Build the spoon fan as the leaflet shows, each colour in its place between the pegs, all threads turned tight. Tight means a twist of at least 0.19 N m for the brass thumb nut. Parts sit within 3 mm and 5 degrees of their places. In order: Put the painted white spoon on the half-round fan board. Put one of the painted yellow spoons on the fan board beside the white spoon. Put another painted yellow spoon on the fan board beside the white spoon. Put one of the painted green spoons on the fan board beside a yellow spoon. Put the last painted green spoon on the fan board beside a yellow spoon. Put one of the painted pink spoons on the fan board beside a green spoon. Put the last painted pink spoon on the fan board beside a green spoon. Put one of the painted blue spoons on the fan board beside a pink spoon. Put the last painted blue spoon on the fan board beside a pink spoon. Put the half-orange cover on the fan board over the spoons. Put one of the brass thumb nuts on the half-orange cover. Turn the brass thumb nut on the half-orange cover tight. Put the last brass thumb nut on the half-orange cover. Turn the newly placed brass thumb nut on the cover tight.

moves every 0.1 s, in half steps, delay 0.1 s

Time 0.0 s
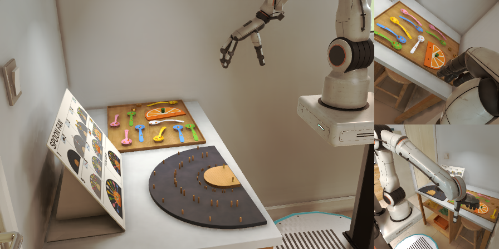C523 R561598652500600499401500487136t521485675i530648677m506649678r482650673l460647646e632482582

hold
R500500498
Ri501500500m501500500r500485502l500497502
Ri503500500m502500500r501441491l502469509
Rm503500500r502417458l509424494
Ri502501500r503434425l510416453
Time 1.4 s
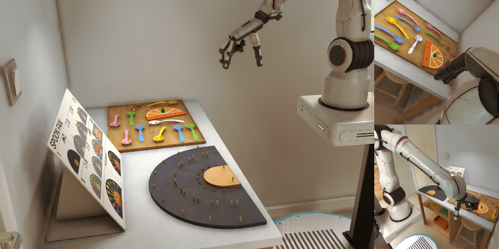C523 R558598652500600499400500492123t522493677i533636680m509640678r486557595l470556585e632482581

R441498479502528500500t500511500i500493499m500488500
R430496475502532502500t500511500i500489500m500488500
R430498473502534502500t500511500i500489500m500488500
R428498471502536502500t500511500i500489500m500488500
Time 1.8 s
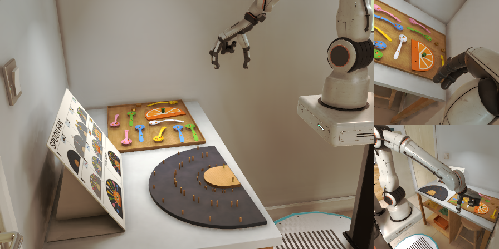C523 R545598647501600499401501514097t522507677i533626678m509624678r486557594l470556585e632482577

R432496472502534504500t500510500i500489500m500488500
R440494473502528504500t500509500i500489500m500488500
R446496475502526504500t500509500i500488500m500488500
R451496476502524502500t500509500i500488500m500488500
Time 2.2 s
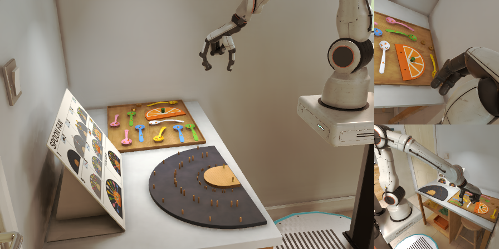C523 R531598641501600499407502537068t522520677i533611678m509608678r486557594l470556585e630482575

R457496477502520502500t500510500i500488500m500488500
R459496479502518504500t500510500i500487500m500488500
R461498479500520502500t500511500i500487500m500489500
R463498477500520502500t500511500i500494500m500495500
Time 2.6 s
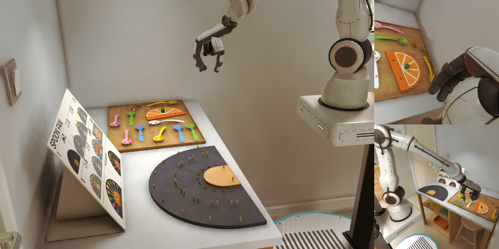C523 R522598637501600499415501552039t522532677i533594678m509592678r486557594l470556585e628482575

R461498477500520502500t500511500i500495500m500497500
R460498475500520502500t500504499i500496499m500496499r500500499l500500499
R456500471500524500500i500498500m500499500r500500499l500499500
R449500464500528500500t500501500i500499500r499500500l500499500
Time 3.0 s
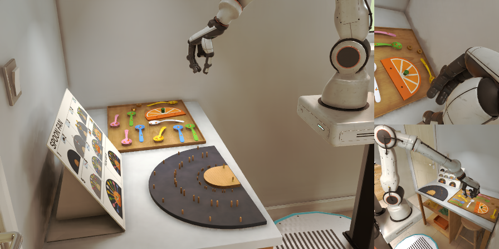C523 R513598631500600499424501565022t522543676i533587678m509586678r486557594l470556584e623482575

R446500459502530500500t500510498i500496499m500497499r500500498l500500499
R444498453502534502500t499500500i500499500m501500500r500500501l501500500
R443498449500536502500t499500500m501500500r500500501
R448500444500536500500t500498501m500502500
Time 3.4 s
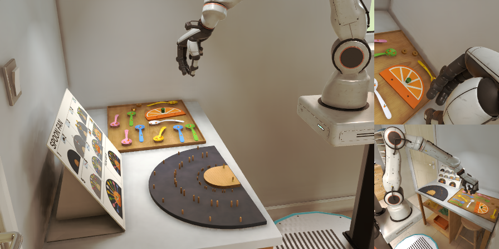C523 R501598622500600500442500582018t521546676i534585678m509585678r486557593l470555584e614485574

R452500440500534500500i500501500
R458500437500534500500
R468500442500530500500
R475500447500526500500
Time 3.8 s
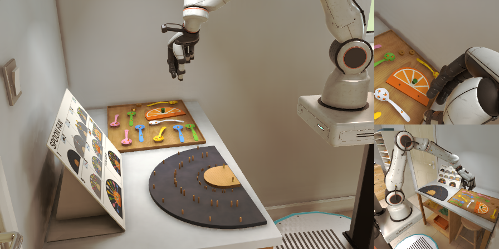C523 R491598609500600500466500594019t521546676i534586678m509587677r486557594l470555585e602489571

R487500461498518500500
R496500482
hold
hold
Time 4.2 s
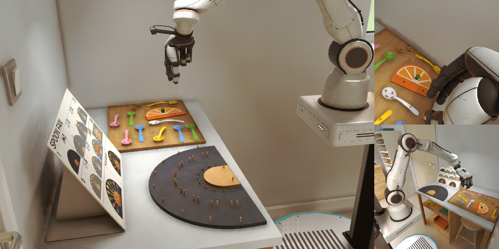C523 R488598602500600500477500597019t521546676i534586678m509587677r486557594l470555585e596492568

hold
R502498500500500500500
R502496502
hold
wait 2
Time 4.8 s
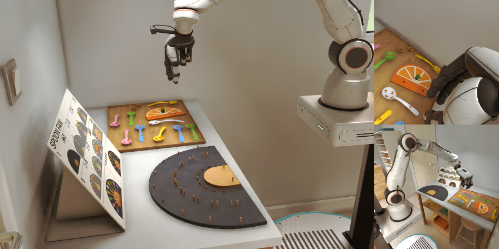C523 R488598603500600500476500597019t521546676i534586678m509587677r486557594l470555585e596492568

B501497500
B505486500
B510473500
B512466500
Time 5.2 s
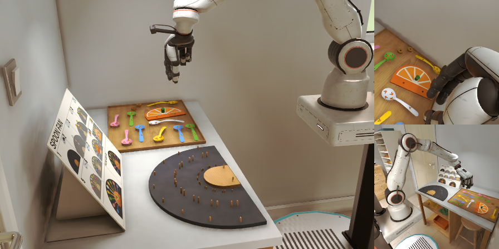C523 R488598604500600500476500597019t521546676i534586678m509587677r486557594l470555585e595492570

B511471500
R504498498 B506485500
hold
hold
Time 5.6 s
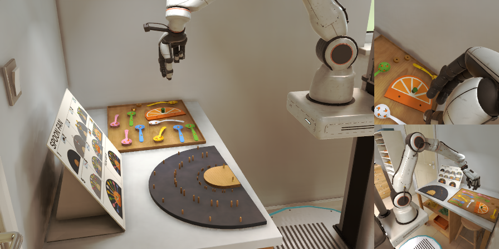C523 R481598617500600499476501597019t521546676i534586678m509587677r486557594l470555585e589492581

hold
hold
hold
hold
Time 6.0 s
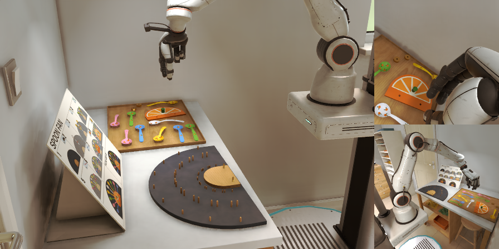C523 R482598615500600500476500597019t521546676i534586678m509587677r486557594l470555585e590492581

hold
R502500500
R502508500e498510500
R502520500e500522500
R502532500e500536500
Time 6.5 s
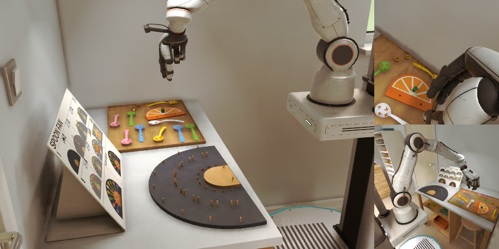C523 R482599615500600500476500597019t521546676i534586678m509587677r486557594l470555585e589492581

R502542502e500542500
R502550502e496544501
R502548500e496542501
R502540500e500540500
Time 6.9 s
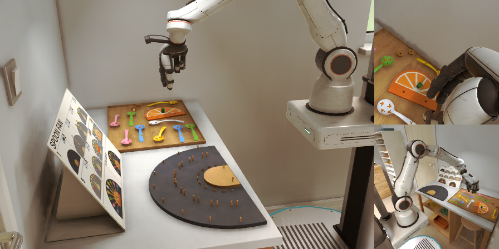C523 R482610615500600500476500597019t521546676i534586678m509587677r486557594l470555585e589501581

R504536499e502540500
R504536501e502540500
R502540500e500542500
R500540500e500542500
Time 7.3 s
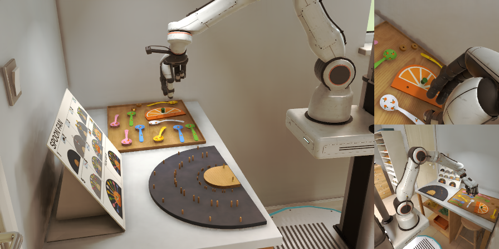C523 R482619615500600500476500597019t521546676i534586678m509587677r486557594l470555585e589510581

R502540500e500542500
R502538502e500542500
R502538500e500540500
R502536500e500540500
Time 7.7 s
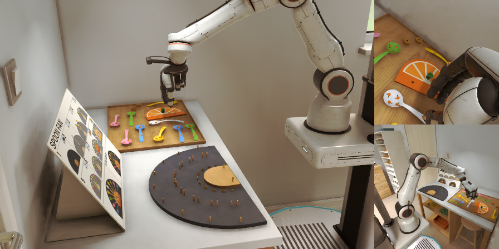C523 R482628615500600500476500597019t521546676i534586678m509587677r486557594l470555585e589519581

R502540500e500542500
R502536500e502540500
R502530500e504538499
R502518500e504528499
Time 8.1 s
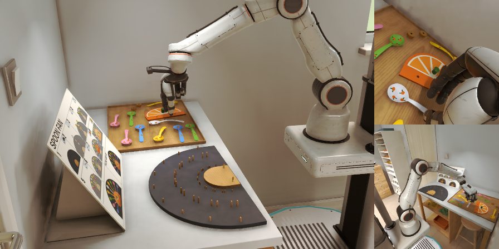C523 R482637615500600500476500597019t521546676i534586678m509587677r486557594l470555585e589528581

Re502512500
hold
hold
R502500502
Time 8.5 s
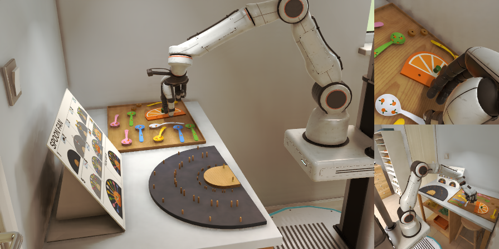C523 R482638615500600500476500597019t521546676i534586678m509587677r486557594l470555585e590532581

hold
R502498498t500502500i500498500m500498500
R502496484500496500500t500503500m500499500r500500499
R502498471500490500500t501509498i499495499m500497499r500501497l500501497
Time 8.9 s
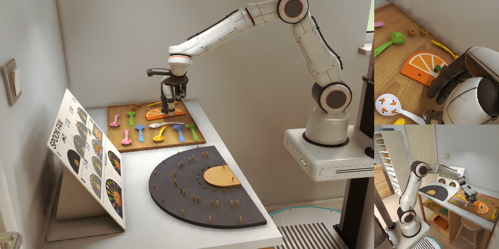C523 R482638615500600500476500597017t521547676i534585678m509586677r486557594l470555585e589532581

R502510467500488500500t500501500i500499500m500499500r500501500l500501500
R503520475500490500500t500505498i500497499m500497499r500500498l500501499
R500514488t499496501i501502500m500501501r500500502l500500502
R501504496m500501501
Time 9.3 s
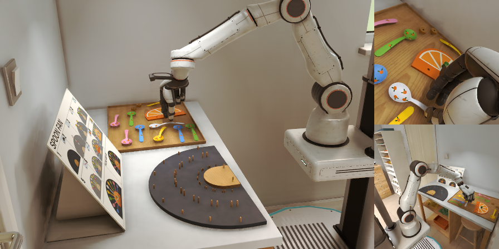C523 R482641609500600500469500595009t522553675i533582677m509583677r486557592l470556583e590531579

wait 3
R502498502
hold
R502502502
R502508500
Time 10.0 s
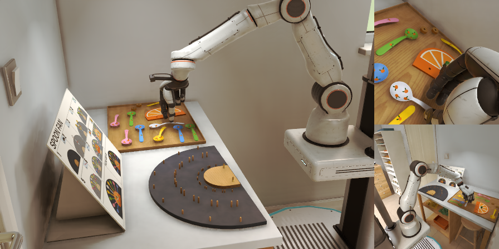C523 R482641609500600500469500595015t521548676i534585678m509585678r486557594l469556585e590531579

R504512499
R502510500
R502508500
R502510500
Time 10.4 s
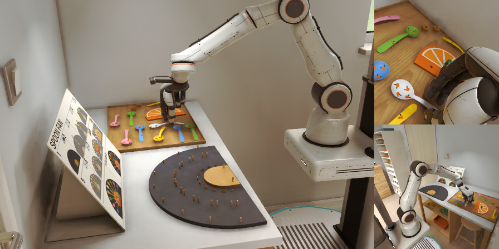C523 R482643609500600500468500595015t521548676i534585678m509585678r486557594l469556585e589532579

R502510502
R502510502
R502508500
R502508500
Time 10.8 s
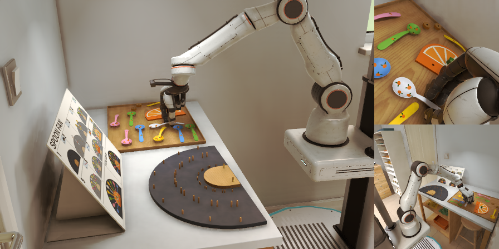C523 R482646609500600500469500595015t521548676i534585678m509585678r486557594l469556585e588532579

R502510500
R502510500
R502498500
hold
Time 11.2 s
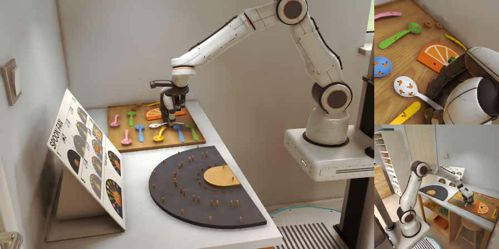C523 R482647608500600500468500595014t521549676i534585678m509585678r486557594l469556585e588533579

R502498502
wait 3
R502498502
R501496504t500502500i500498500m500497500
Rt500505500i500496500m500495500
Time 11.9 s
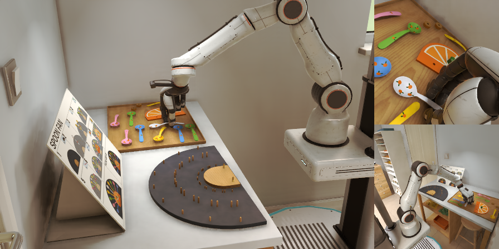C523 R482647609500600500469500595015t521548676i534585678m509585678r486557594l469556585e588533579

Rm500495500
Rt500504500i500496500m500495500
Rt500502499i499500500m500499499
Rt501506498i499499499m500498498r500500498l501500498
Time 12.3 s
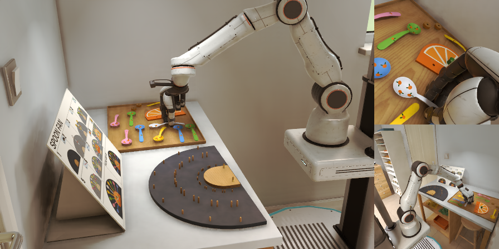C523 R482646609500600500469500595008t521551677i534581678m509580679r486557594l469556585e588533579

Rt501510497i499497499m500496498r500500496l501501496
Ri499496499m499495498r500500496
Rr500500496l501501496
R502492500i499495498r500500496l501501497
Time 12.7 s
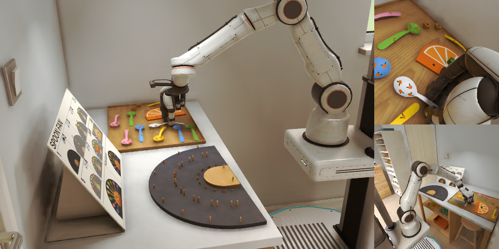C523 R482647609500600500469500595007t522552676i533581678m509581678r486557590l470557581e588533579

R502484500m500495498r500501496l501501497
R502474500r500501496l500501497
R501468496
R506458467t500509497i500497499r500501496l500501497
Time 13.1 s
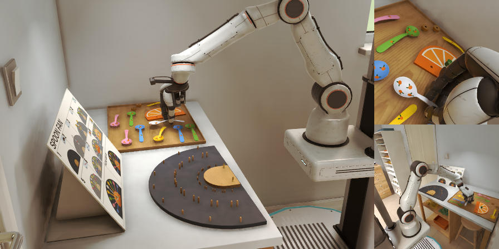C523 R482643609500600500469500595007t521552676i533581677m509580678r486558585l470558577e589532579

R510454436
R513464412r499501497l500501497
R515482395i499496499r499501497
R516494391500500498500
